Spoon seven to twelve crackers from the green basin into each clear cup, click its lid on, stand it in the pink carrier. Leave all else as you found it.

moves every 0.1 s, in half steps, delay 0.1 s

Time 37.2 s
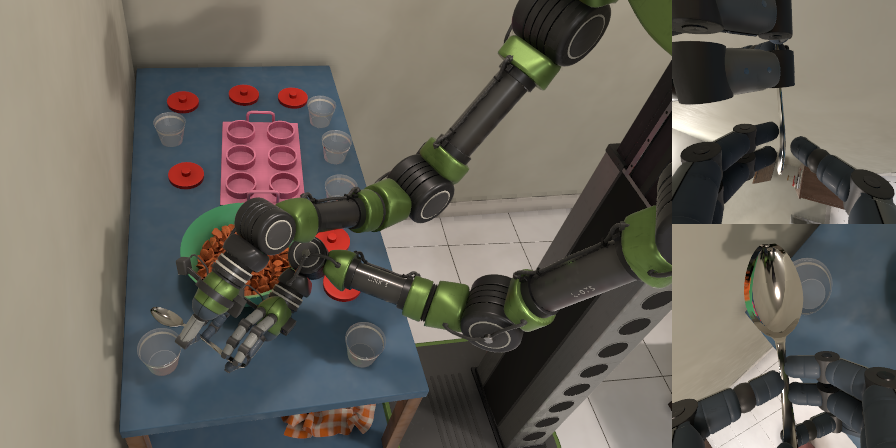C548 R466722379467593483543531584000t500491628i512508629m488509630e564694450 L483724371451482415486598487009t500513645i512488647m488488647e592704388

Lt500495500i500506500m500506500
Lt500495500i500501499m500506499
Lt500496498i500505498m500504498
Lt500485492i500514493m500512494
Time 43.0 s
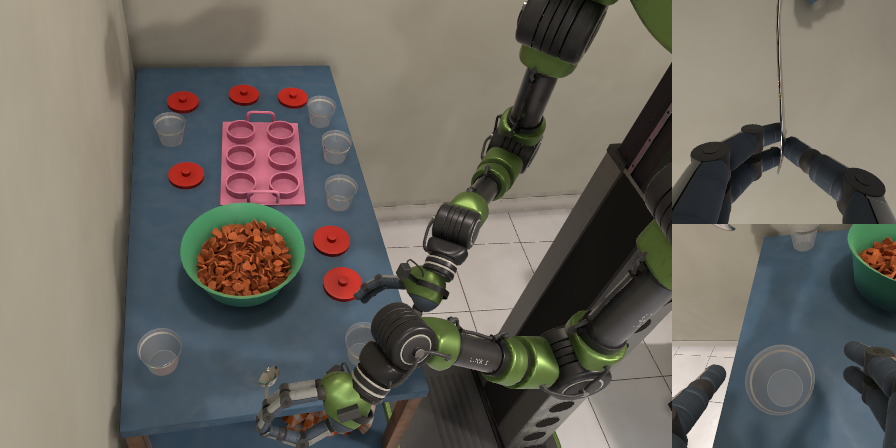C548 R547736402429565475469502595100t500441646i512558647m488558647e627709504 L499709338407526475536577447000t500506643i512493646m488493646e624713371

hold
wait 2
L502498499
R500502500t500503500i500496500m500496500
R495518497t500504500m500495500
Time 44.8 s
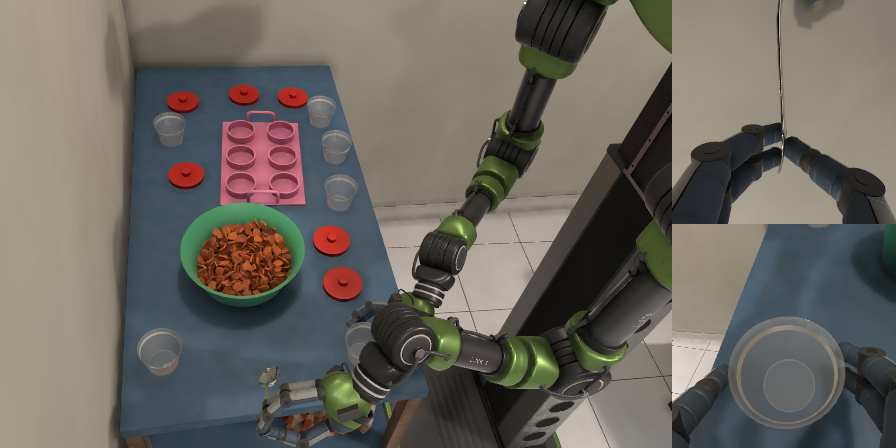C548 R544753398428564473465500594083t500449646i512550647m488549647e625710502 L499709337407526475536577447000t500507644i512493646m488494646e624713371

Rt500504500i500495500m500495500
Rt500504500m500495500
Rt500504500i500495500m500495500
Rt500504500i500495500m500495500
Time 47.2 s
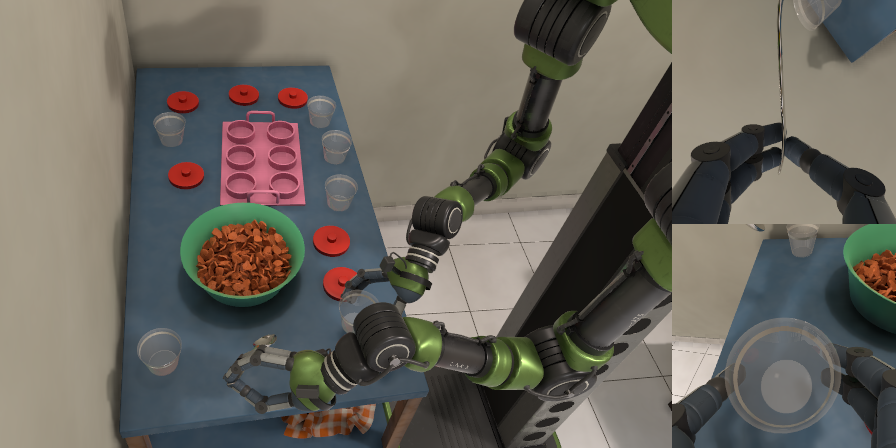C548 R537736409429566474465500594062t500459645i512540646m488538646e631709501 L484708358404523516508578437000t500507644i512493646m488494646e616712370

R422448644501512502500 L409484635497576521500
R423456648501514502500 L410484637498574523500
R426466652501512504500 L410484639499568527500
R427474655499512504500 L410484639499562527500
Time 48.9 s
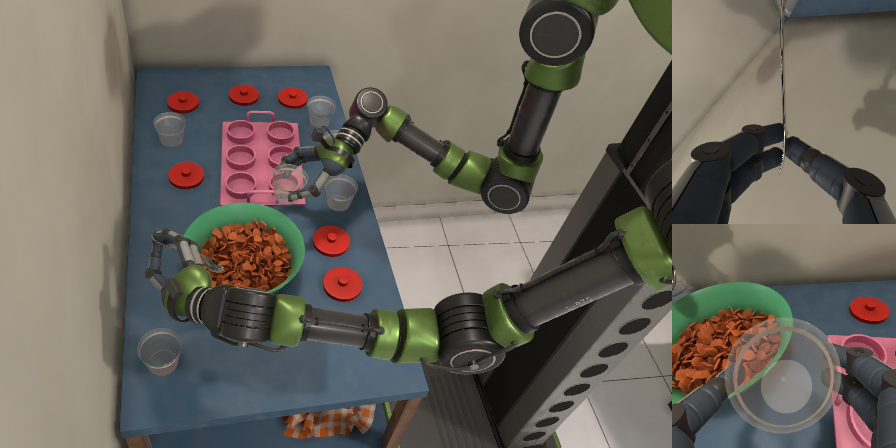C548 R502728481420556477473500596062t500459645i512540646m488538646e619713478 L449702413448500586433563460000t500507644i512494646m488494646e576696372

L501504498
L496532493504500493500
L490566486510500483500
L486604479514500476500
L486622477517500471500
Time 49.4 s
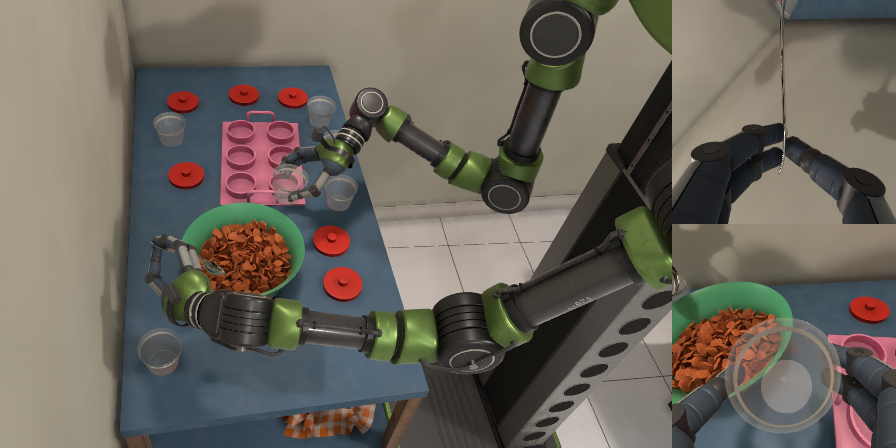C548 R502728481420556477473500596062t500459645i512540646m488538646e619713478 L448706412449500586436566461000t500507644i512494646m488494646e574695372

L498614484514500476500
L512588497508500483500
L530560511501500496500
L542538520495500505500
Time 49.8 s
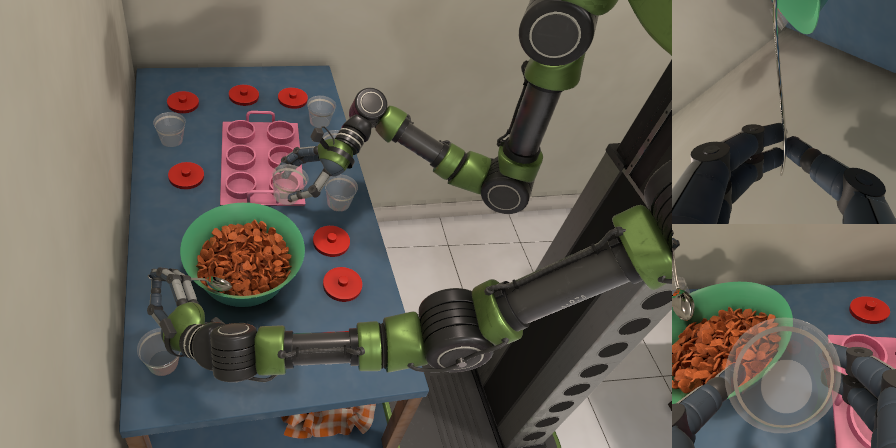C548 R501728481420556477473500596062t500459645i512540646m488538646e619713478 L446725410449499586446578468000t500508644i512494646m488495645e569690370

L550530526494500508500t500477488i500523486m500522486
L551526528t500476484i500513494m500512494
L546528527501500498500m500512494
L543528522506500492500
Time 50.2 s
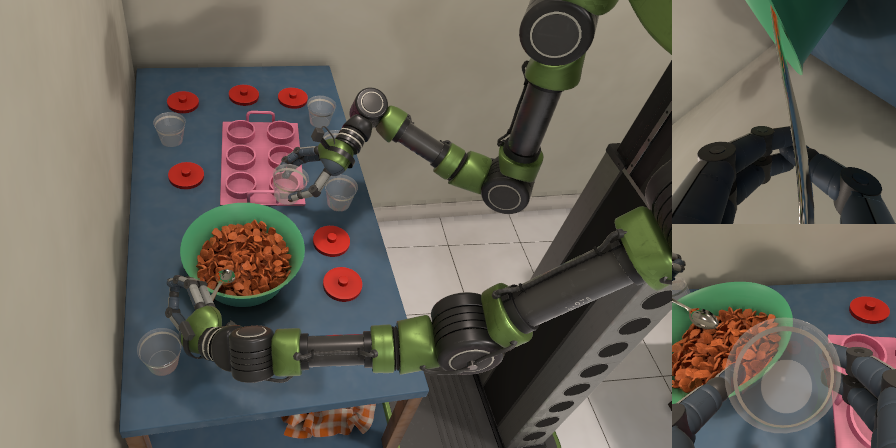C548 R502728481420556477473500596062t500459645i512540646m488538646e620713477 L453732414449500586444575466000t500504643i512502641m488503641e576696372

L536526518509500485500i500514492m500514492
L526520514512500482500m500514492
L515510509511500485500
L507504502506500490500t500482489i500511495m500510495
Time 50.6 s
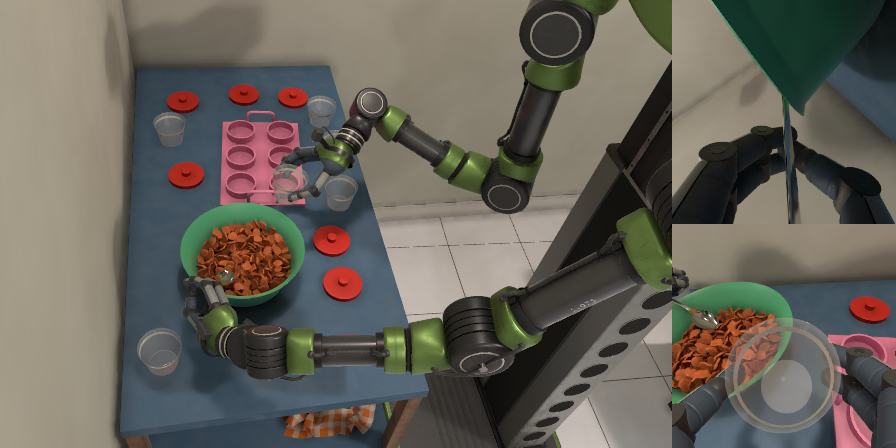C548 R502728481420556477473500596062t500459645i512540646m488538646e619713478 L459736417448500586449580469000t500503643i512502642m488502642e581699373

Lt500488493i500505498m500505498
Lt500494496i500501500m500501500
Lt500500499i500496501m500496502
L502498499t500503501i500493503m500493503
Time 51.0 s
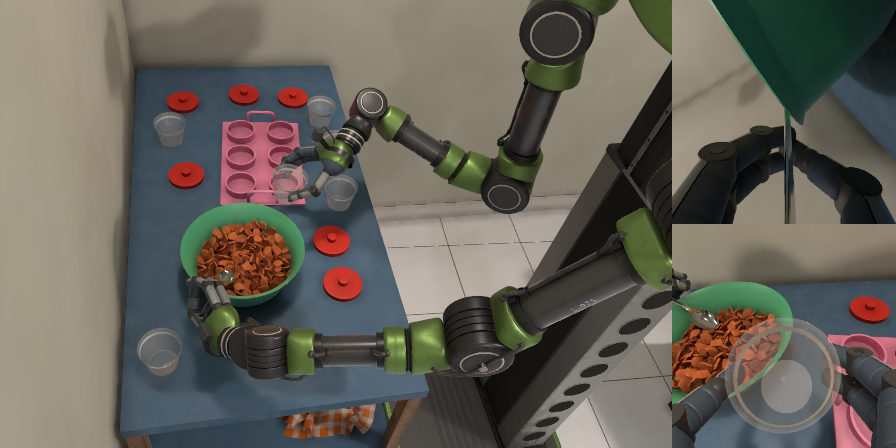C548 R502728481420556477473500596062t500459645i512540646m488538646e619713478 L460737417448500586453583471000t500505643i512501643m488501643e580699373

hold
hold
Lt500501500
Lt500489494i500508496m500508496
Lt500479487i500518491m500517491
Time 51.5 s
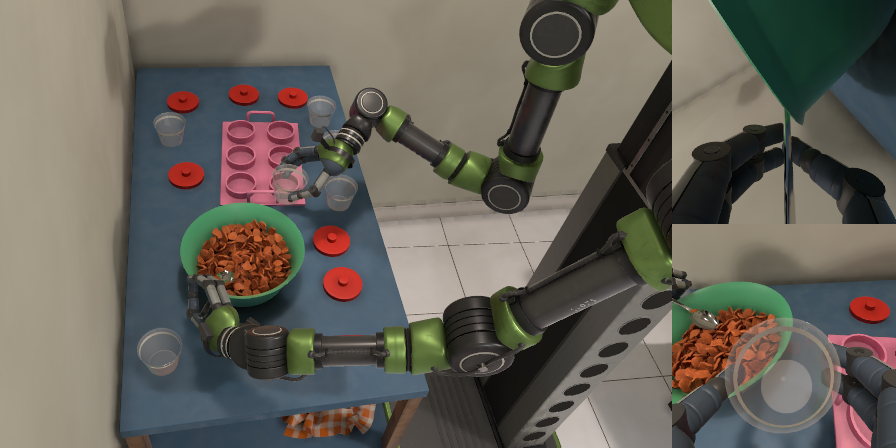C548 R502728481420556477473500596062t500459645i512540646m488538646e619713478 L460737417449500586453583471000t500507644i512494646m488495646e580699373

Lt500475484i500521488m500521488
Lt500484491i500514493m500514493
Lt500492496i500507496m500508496
Lt500499500i500502499m500502499
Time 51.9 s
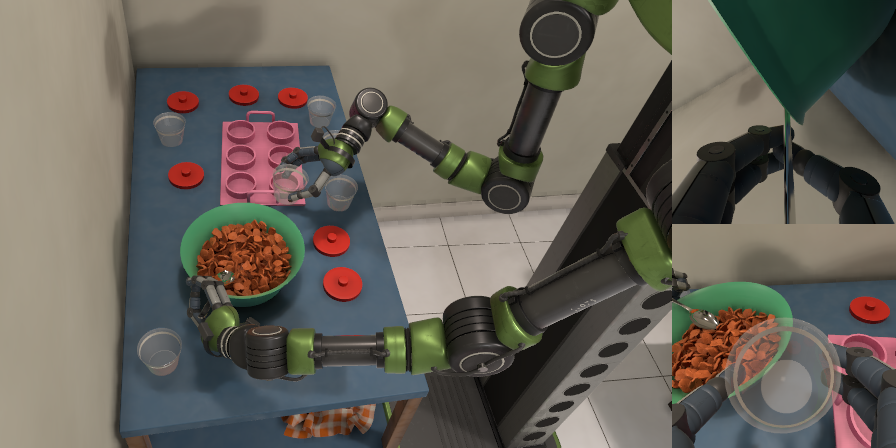C548 R502728481420556477473500596062t500459645i512540646m488538646e619713478 L460737417449500586453583471000t500501641i512498644m488498644e580699373

Lt500505502i500497501m500497501
Lt500508503i500495502m500495502
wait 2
Lt500500501i500501500m500501500
Lt500505502i500498501m500498501
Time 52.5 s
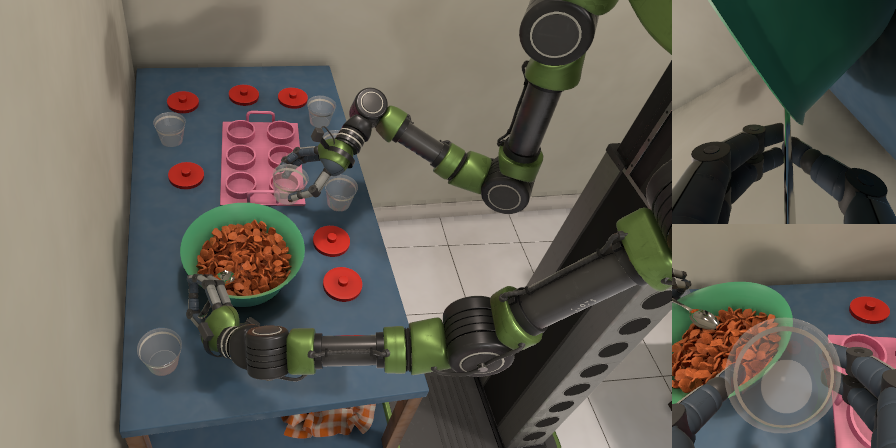C548 R502728481420556477473500596062t500459645i512540646m488538646e619713478 L460737417449500586453583471000t500509644i512494646m488494646e580699373

Lt500501502i500501501m500500501
Lt500500501m500500501
hold
Lt500497500m500502500
Lt500493497i500507497m500506497
Lt500483490i500515492m500515492
Lt500474482i500523486m500523487
Lt500479487i500519490m500518491
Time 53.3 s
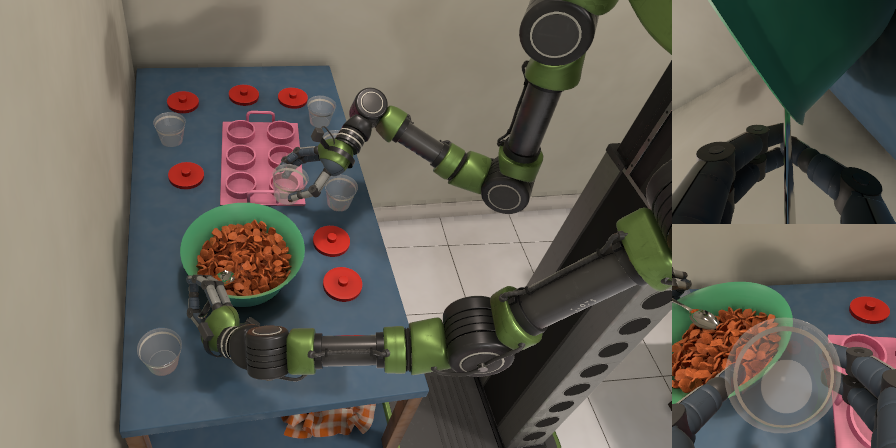C548 R502728481420556477473500596062t500459645i512540646m488538646e619713478 L460737417449500586453583471000t500505643i512498646m488497645e580699373

Lt500487493i500512494m500511495
Lt500495498i500505498m500504498
Lt500501501i500501500m500499500
Lt500506502i500497501m500496501
Li500497501m500497501
Lm500497501
hold
Lt500503501
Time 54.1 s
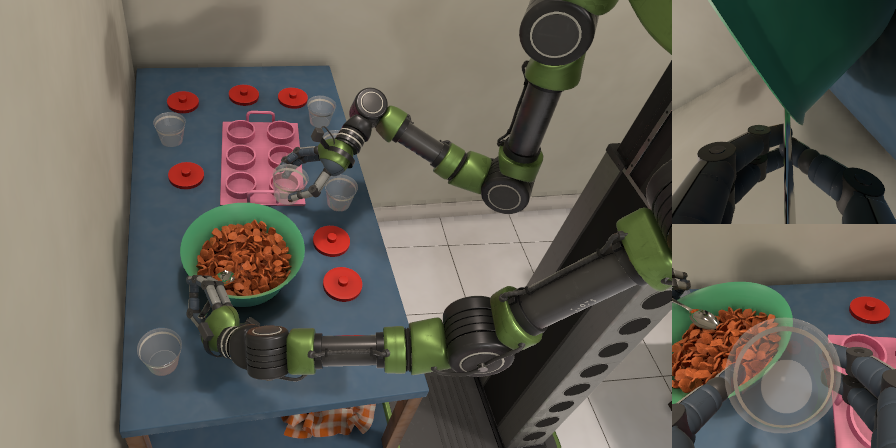C548 R502728481420556477473500596062t500459645i512540646m488538646e619713478 L460737417449500586453583471000t500506643i512498646m488496646e580699373

hold
Lm500501500
Lt500493496i500506497m500507497
Lt500482490i500515492m500516492
Lt500475484i500521488m500521488
Lt500481489i500516491m500516491
Lt500490494i500509495m500510495
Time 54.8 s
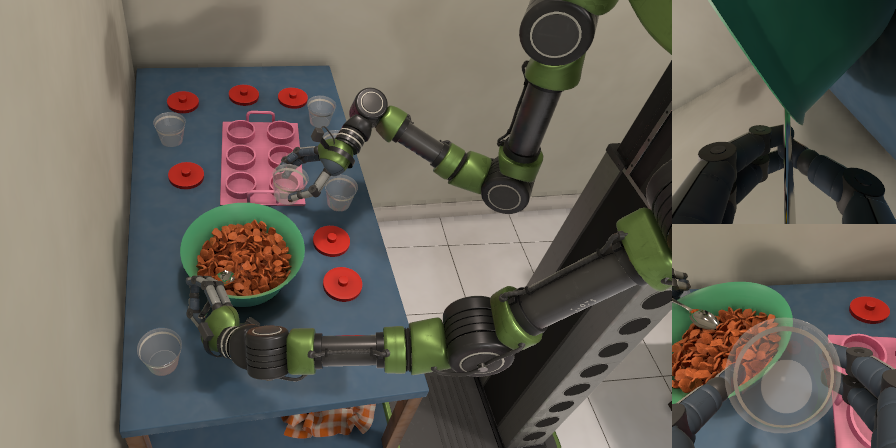C548 R502728481420556477473500596062t500459645i512540646m488538646e619713478 L460737417449500586453583471000t500502640i512500644m488500644e580699373

Lt500497498i500504498m500504498
Lt500503501i500499500m500499500
Lt500507503i500495502m500495502
hold
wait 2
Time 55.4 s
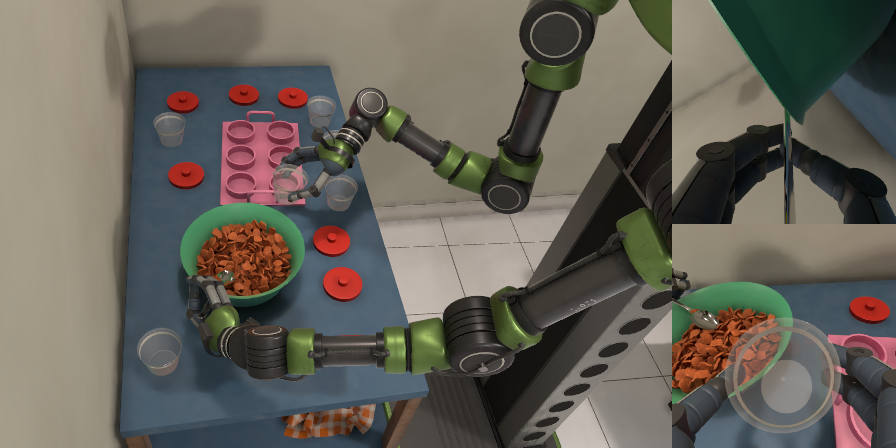C548 R502728481420556477473500596062t500459645i512540646m488538646e619713478 L460737417449500586453583471000t500507642i512497646m488496646e580699373

Lt500499500i500502500m500501500
Lt500486494i500511495m500511495
Lt500506502i500499501m500499501
Lt500503502
Lt500504503
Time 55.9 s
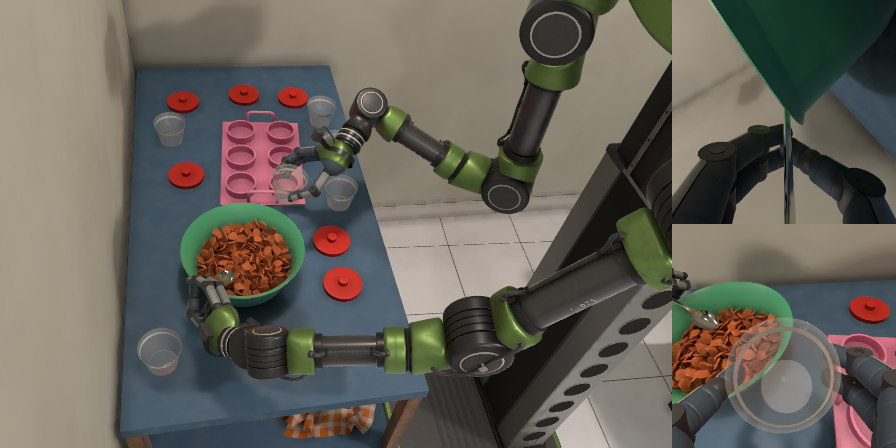C548 R502728481420556477473500596062t500459645i512540646m488538646e619713478 L460737417449500586453583471000t500507643i512498646m488497646e580699373

hold
Lt500499501
Lt500497500m500501500
Lt500497500
Lt500492496i500508497m500508497
Lt500482489i500517491m500516491
Lt500475483i500523487m500522487
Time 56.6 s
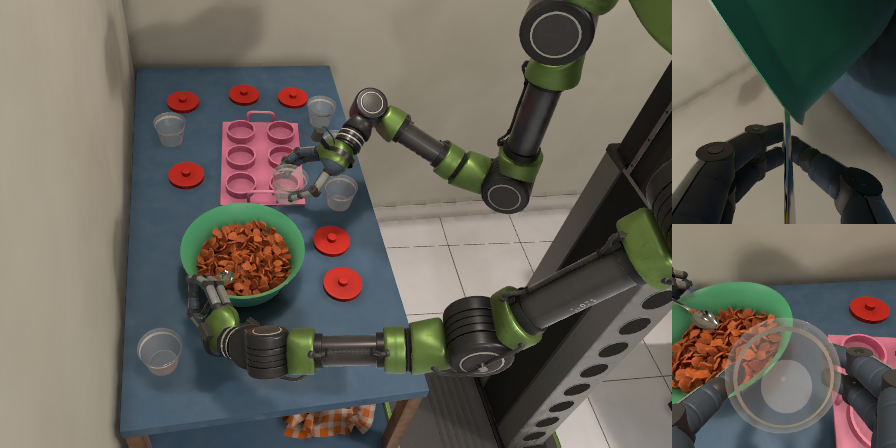C548 R502728481420556477473500596062t500459645i512540646m488538646e619713478 L460737417449500586453583471000t500507645i512496647m488496647e580699373

Lt500482489i500516491m500516491
Lt500490495i500509496m500509496
Lt500498500i500503499m500503499
Lt500504502i500498501m500498501
Lt500505502i500497501m500497501
Lt500504501
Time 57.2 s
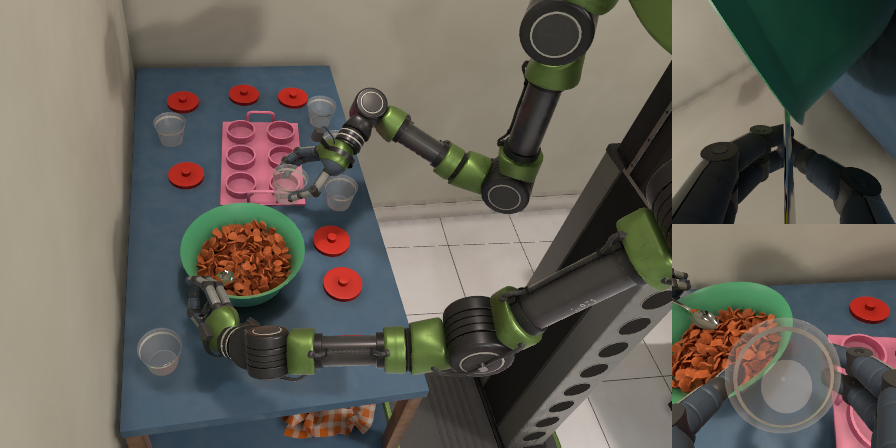C548 R502728481420556477473500596062t500459645i512540646m488538646e619713478 L460737417449500586453583471000t500505643i512499646m488498646e580699373

Li500498500
hold
hold
hold
hold
hold
hold
hold
hold
hold
Li500501500
Lm500501500
Lt500500501
hold
hold
Lt500499500
Li500501500
hold
Li500502499m500502499
Li500502499
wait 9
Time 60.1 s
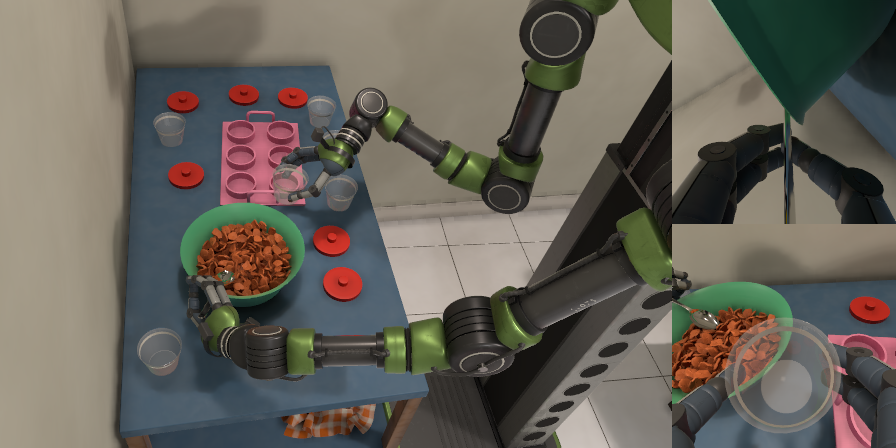C548 R502728481420556477473500596062t500459645i512540646m488538646e619713478 L460737417449500586453583471000t500506644i512497646m488497646e580699373

L501498487502486499500t500501500i500501500m500501500
L499496473503470497500t500505500i500495500m500495500
L503496458505452497500t500511501i500488501m500487501
L508494450505440497500t500513501i500484500m500484500
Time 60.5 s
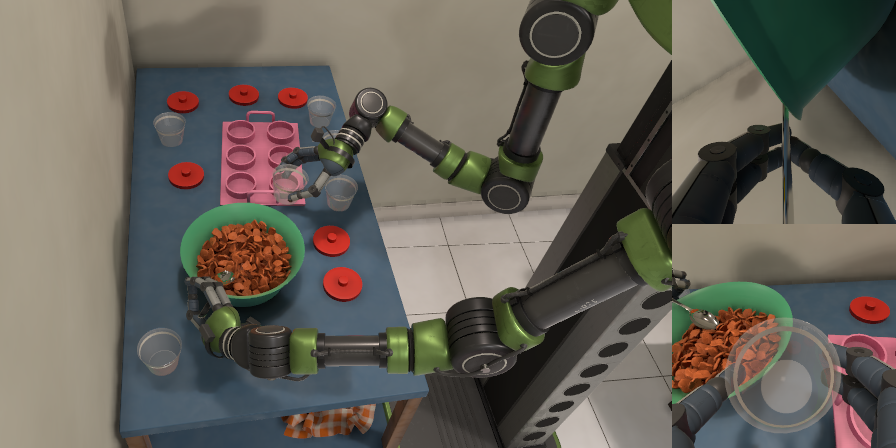C548 R501728481420556477473500596062t500459645i512540646m488538646e619713478 L459737416443500582455584469000t500507644i512497646m488497646e583701373

L516492448505432497500
L522490451507428496500
L532492455507428496500
L537492461508430498500
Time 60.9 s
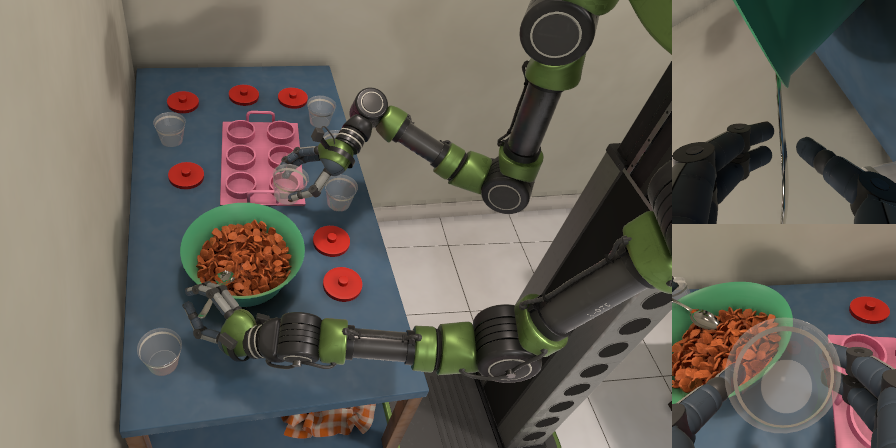C548 R502728481420556477473500596062t500459645i512540646m488538646e619713478 L461737407418500557471586458020t500520645i512482646m488482646e597707375

L536492470506438498500
L529492478506450500500
L519494485504468501500
hold
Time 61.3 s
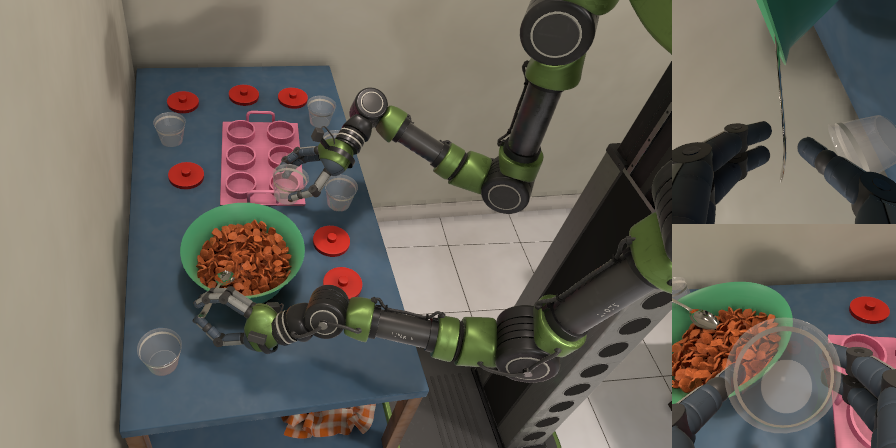C548 R502728481420556477473500596062t500459645i512540646m488538646e619713478 L466736401403501524489588453022t500520645i512481646m488481646e606710378

hold
L501498498
hold
hold
hold
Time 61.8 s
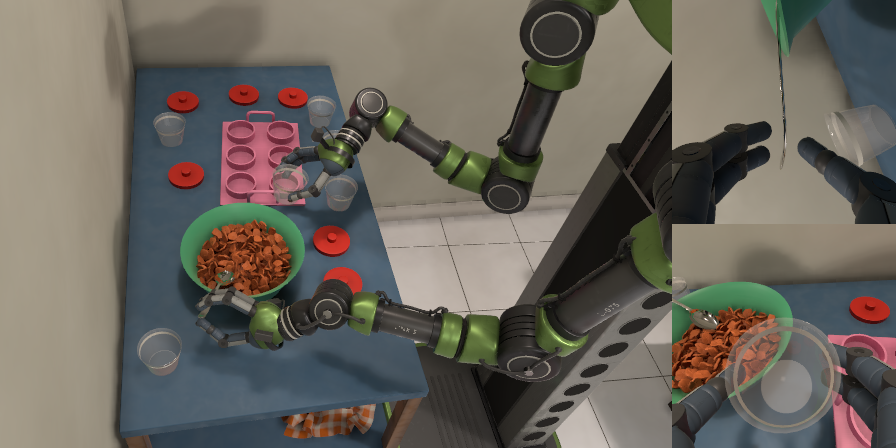C548 R502728481420556477473500596062t500459645i512540646m488538646e619713478 L467736400401500517492588454022t500520645i512481646m488481646e607710378

hold
hold
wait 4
L506498498
L510498497t500497500i500504500m500504500
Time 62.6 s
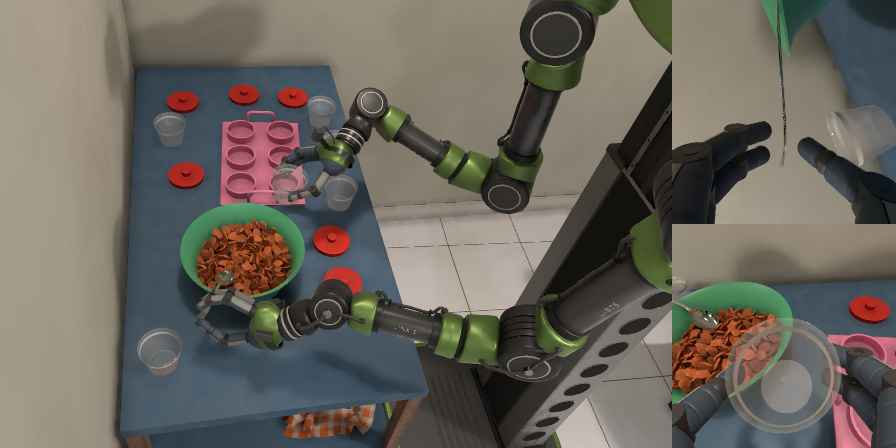C548 R502728481420556477473500596062t500459645i512540646m488538646e619713478 L467736400402500517492588454022t500520645i512481646m488481646e607710378

Lt500496500
L508498498i500505500m500504500
Lt500496500i500505500m500505500
Lt500496500i500505500m500505500
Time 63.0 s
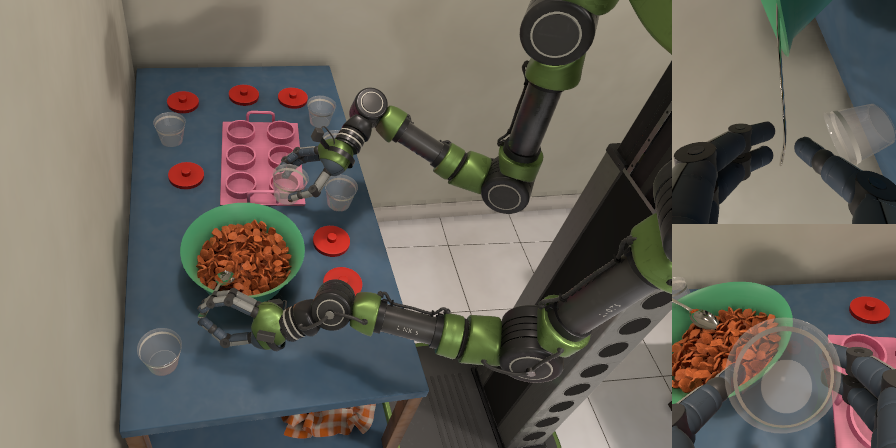C548 R502728481420556477473500596062t500459645i512540646m488538646e619713478 L468736400402500517492588454016t500517645i512484646m488484646e608711378

Li500505500
Lt500496500i500505500m500505500
Lt500496500i500505500m500505500
Li500505500m500505500
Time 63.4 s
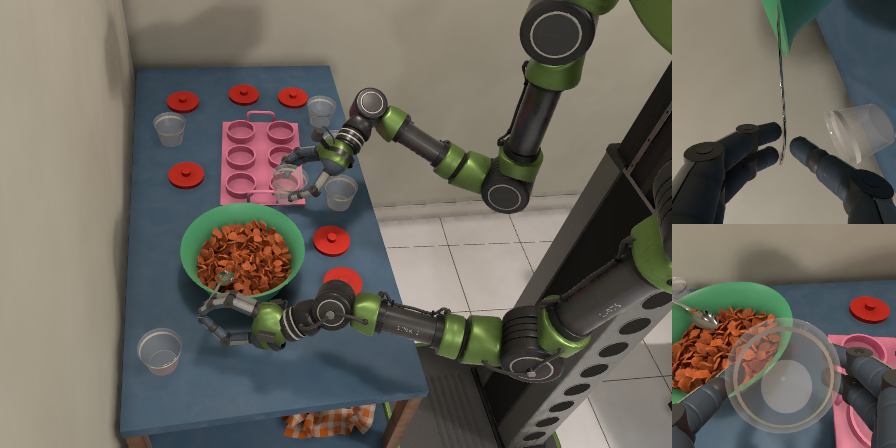C548 R502728481420556477473500596062t500459645i512540646m488538646e619713478 L468736400402500517492588454007t500513645i512490647m488489646e608711378

Lt500496501i500505500m500505500
Lt500501500i500501500m500501500
Lt500489495i500509496m500508496
Lt500478487i500517490m500516491
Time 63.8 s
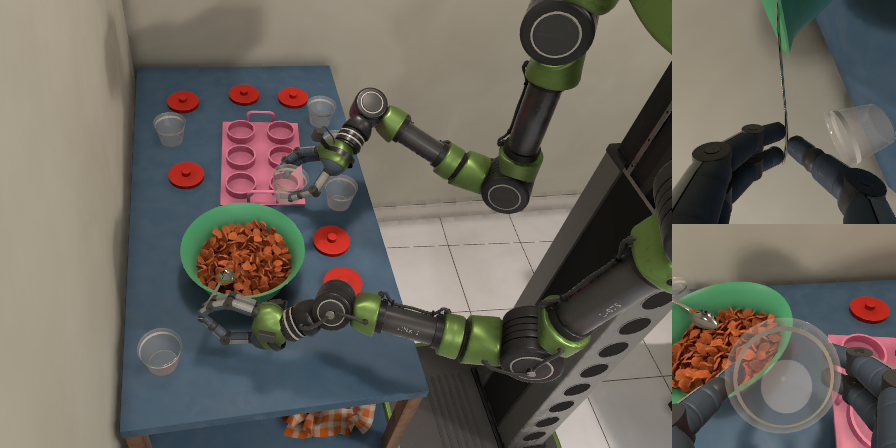C548 R502728481420556477473500596062t500459645i512540646m488538646e619713478 L468736400402500517492588454001t500511646i512493647m488493647e608711378

Lt500471481i500523486m500522487
L502496499t500473483
L502476499i500523487
L502454499m500522488
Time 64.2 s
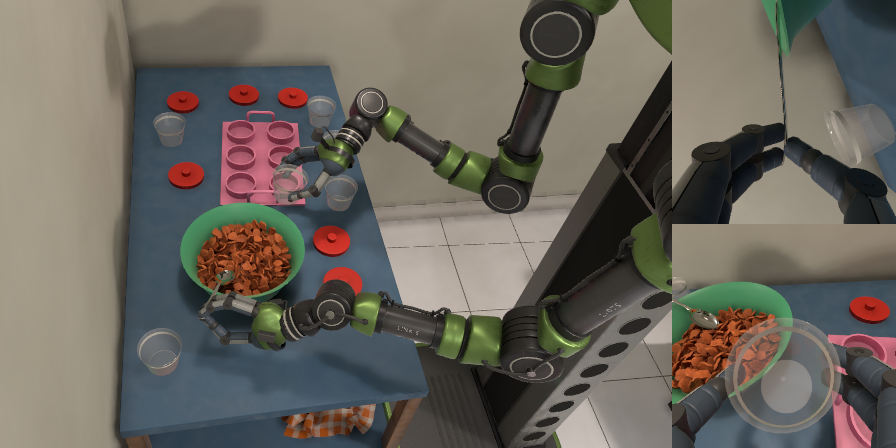C548 R502728481420556477473500596062t500459645i512540646m488538646e619713478 L468735400401500517492588454000t500508643i512494646m488494646e608711378

L502438499
L502436499
L502454499
L502474499
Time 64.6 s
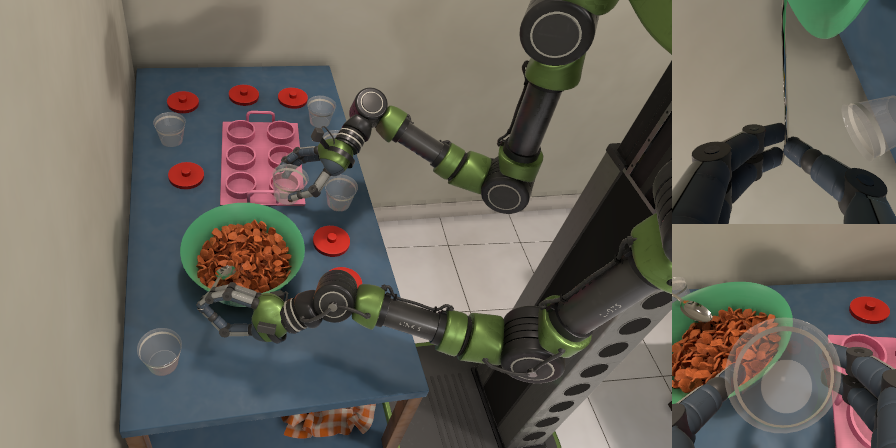C548 R502728481420556477473500596062t500459645i512540646m488538646e619713478 L468727400401500517492588454000t500508643i512494646m488494646e609711378

hold
hold
hold
L488488501495512505500
L470476506490528509500
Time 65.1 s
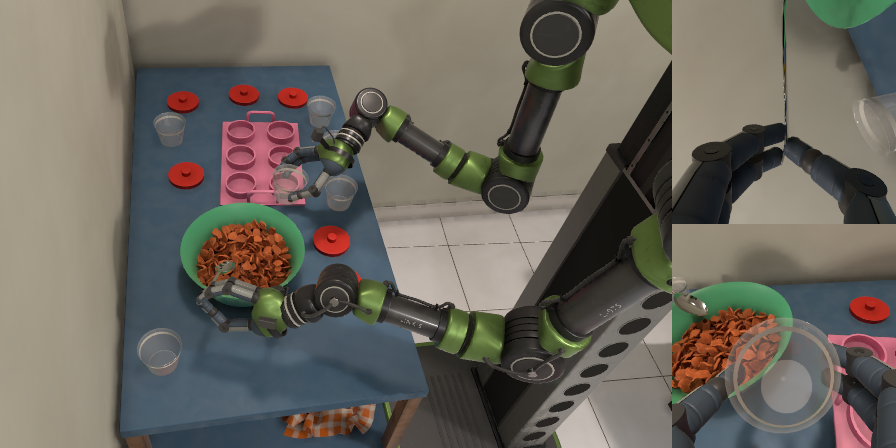C548 R502728481420556477473500596062t500459645i512540646m488538646e619713478 L468724400402500517492588454000t500508643i512494646m488494646e608711378

L449460511481548513500
L435448519475562517500
L431438528473572522500
L433434536471576524500t500475485m500523487
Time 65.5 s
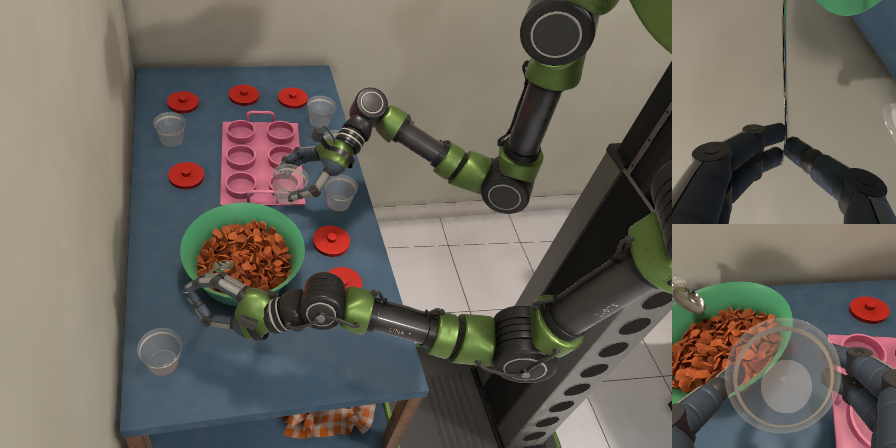C548 R502728481420556477473500596062t500459645i512540646m488538646e619713478 L461719402408497539476583450000t500508643i512494646m488494646e602709376

L441440542471578524500
L449456542474576519500
L459510525490560503500
L467572500506538482500
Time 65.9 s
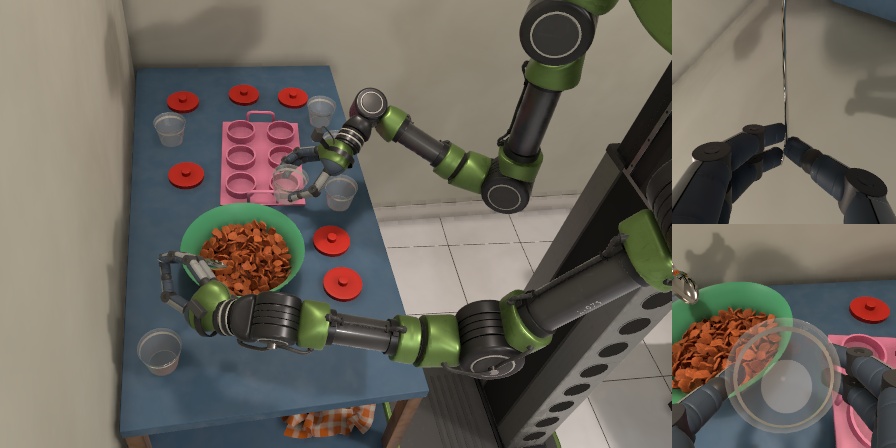C548 R502728481420556477473500596062t500459645i512540646m488538646e619713478 L450710410434496575445570455000t500508643i512494646m488494646e583701373

L482606488514518474500
L499602488514506476500
L519574503507502488500
L537550515499500498500
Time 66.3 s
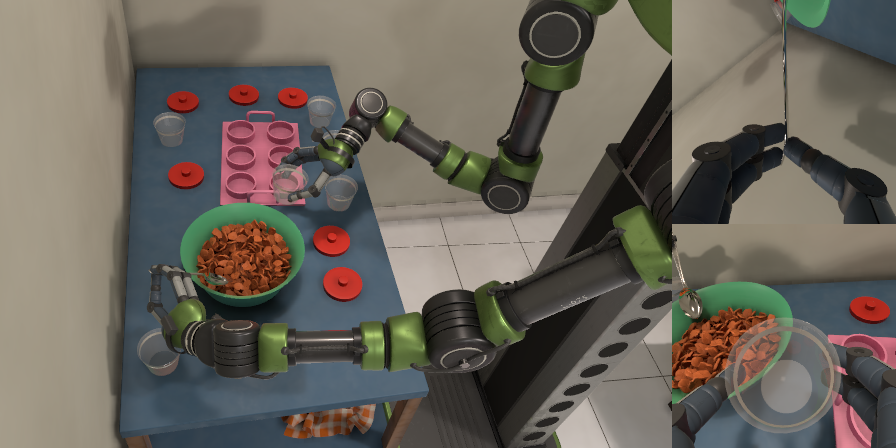C548 R501728481420556477473500596062t500459645i512540646m488538646e620713477 L446725410448498585446579469000t500508643i512494646m488494646e569691370

L548534525495500505500
L553530528495500505500
L551528528498500501500
L546530525503500495500
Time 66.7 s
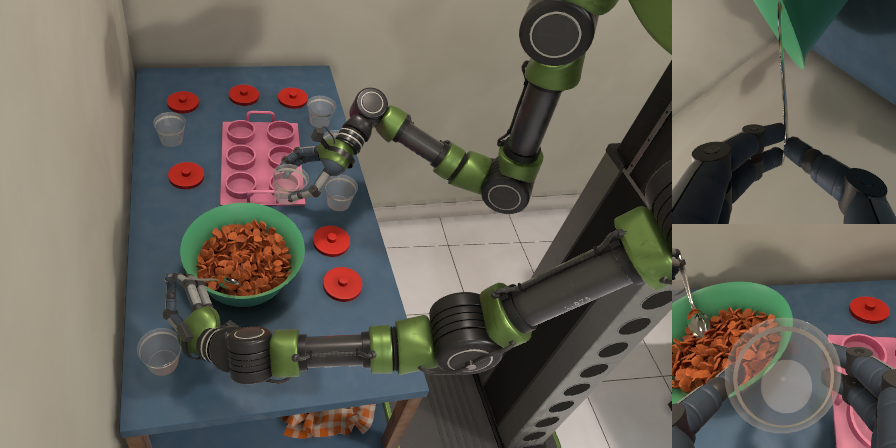C548 R502728481420556477473500596062t500459645i512540646m488538646e620713477 L453732413448499585445577467000t500508643i512494646m488494646e577697372

L539528521507500488500
L531524517510500483500
L519516510513500478500
L509508504514500476500
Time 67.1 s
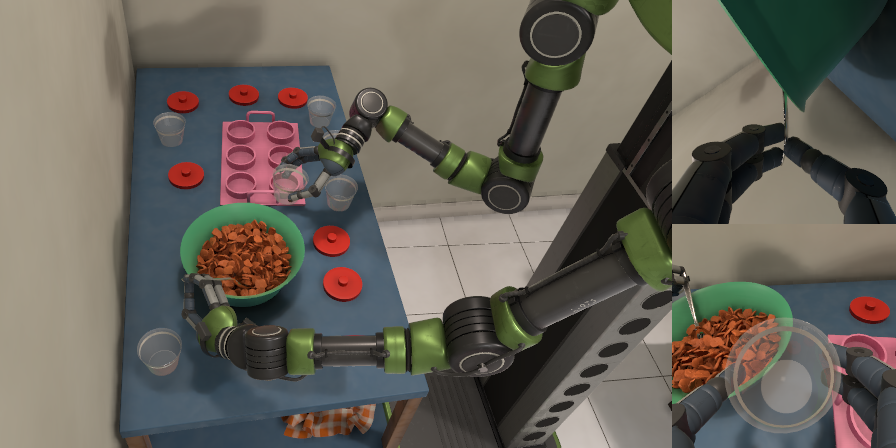C548 R502728481420556477473500596062t500459645i512540646m488538646e619713478 L459736417447499585450581470000t500508643i512494646m488494646e581699373

L499504498517500471500
L492500494519500468500
L487500491520502466500
L487500489521502463500
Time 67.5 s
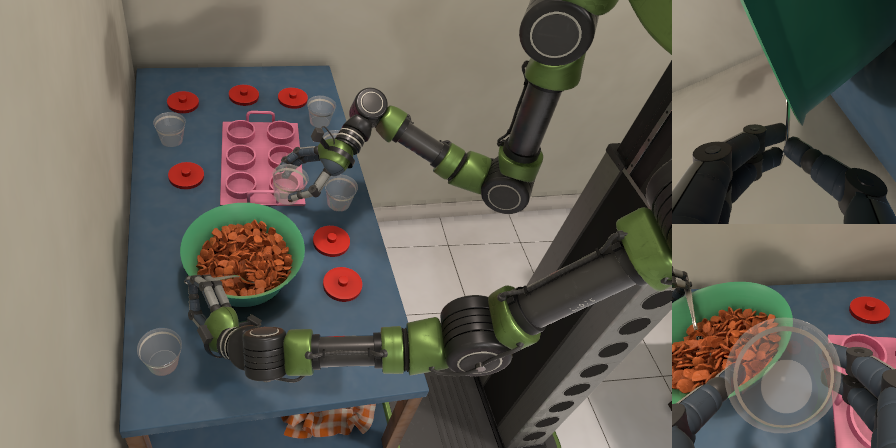C548 R502728481420556477473500596062t500459645i512540646m488538646e619713478 L459738417447499585463590478000t500508643i512495646m488494646e578698373

L495486489519496468500
L509468487514486476500
L532454490505472486500
L551444491496460493500t500476486m500524486
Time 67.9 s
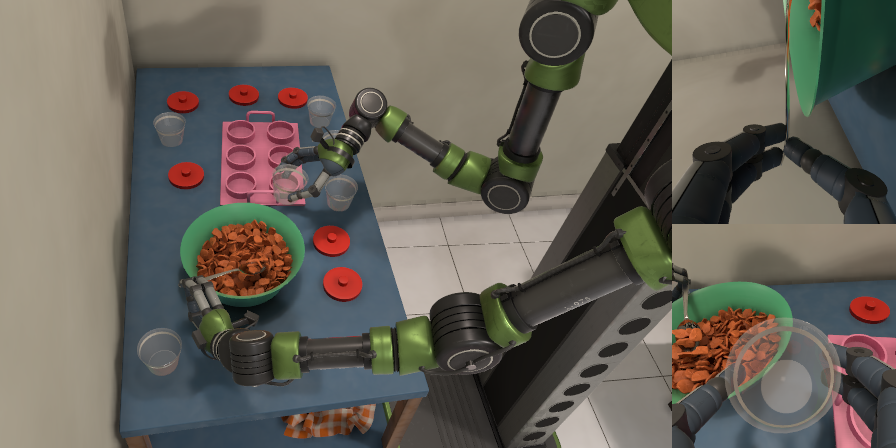C548 R501728481420556477473500596062t500459645i512540646m488538646e619713478 L458736415445500584481597488000t500508643i512495646m488494646e575696372

L568448499488450493500
L576458507484444488500
L573470510484444486500
L561480511486452487500
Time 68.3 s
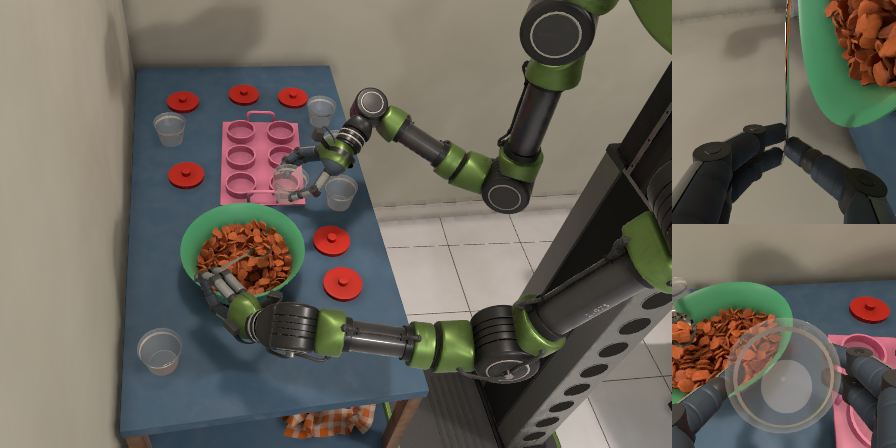C548 R502728481420556477473500596062t500459645i512540646m488538646e619713478 L467729415426508567491597479000t500508644i512495646m488494646e596707375

L541486508490466492500
L524492504
L510494499498492499500
L504498499
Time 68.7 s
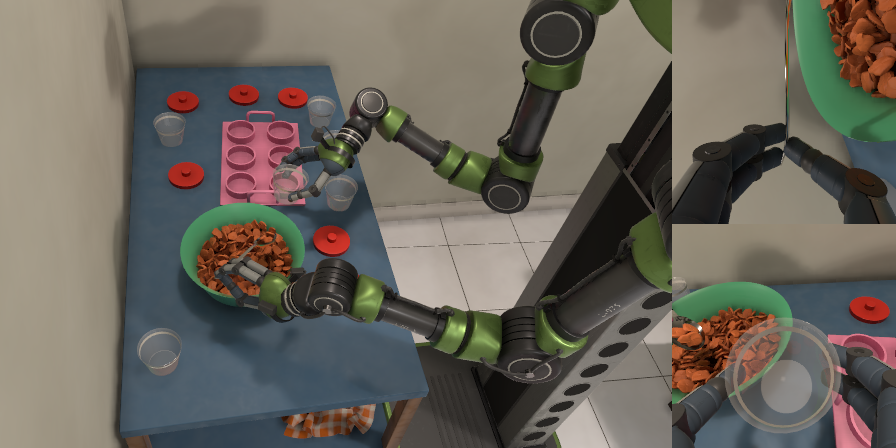C548 R502728481420556477473500596062t500459645i512540646m488538646e619713478 L475727416414517547503596472000t500508644i512495646m488494646e607710377

hold
hold
hold
hold
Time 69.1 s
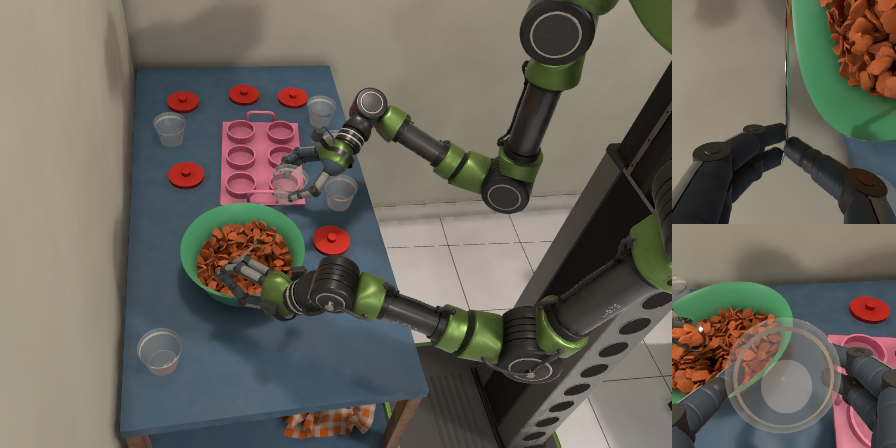C548 R502728481420556477473500596062t500459645i512540646m488538646e619713478 L475727416413517546504596471000t500508644i512495646m488494646e607710377

hold
L492478500501500498500
R501498496 L481454499500502494500
R490500478 L467424498499502490500
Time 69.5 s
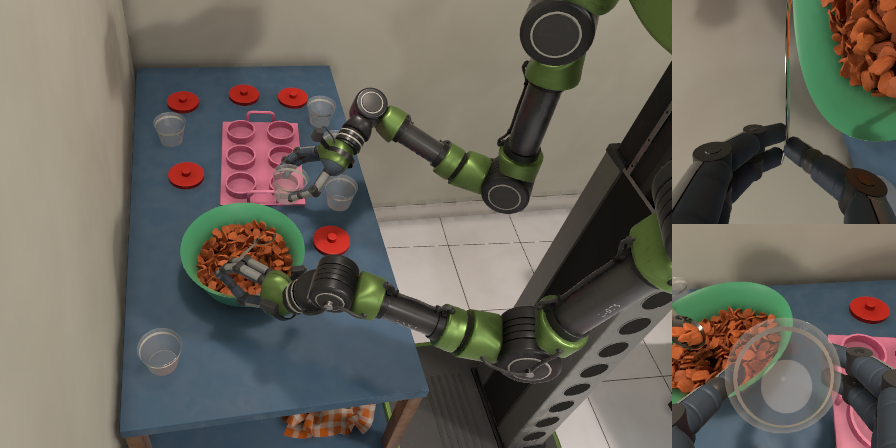C548 R502728481420556477473500596062t500459645i512540646m488538646e619713478 L474725416413518547504596471000t500508644i512495646m488494646e607710377

R476502457 L461406500499504488500
R462502431 L464398513495504489500
R454502419 L475400531492506492500
R457500420 L498422556485506500500
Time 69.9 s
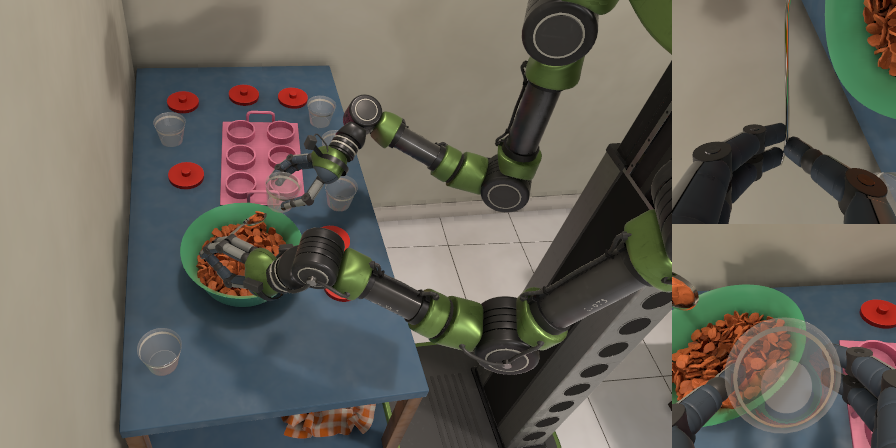C548 R497729474420556478473500596062t500459645i512540646m488538646e619713479 L468710417416524548510595470000t500508644i512495646m488494646e596707379

R464500435 L520444575479508507500
R479500460 L529458581466512519500
L527458580453516527500
L520454577441518534500
